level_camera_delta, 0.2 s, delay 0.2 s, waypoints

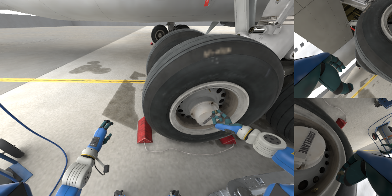R 400 410 401, 3 -19 98, -82 55 14, 2, tips 16 34 124, 16 58 125, 7 45 63. L -207 475 332, 13 58 81, -9 82 -57, 49, tips 15 -15 124, 21 -79 125, 4 -80 125. Base. Head 0 37. Camera 1058, 0 60 80, 100 0 0

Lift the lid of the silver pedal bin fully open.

R460520470492499568498t502513496i502487495m500500500 L499500500499500500501t500500500i500500500m500500500 B500500501 E503500
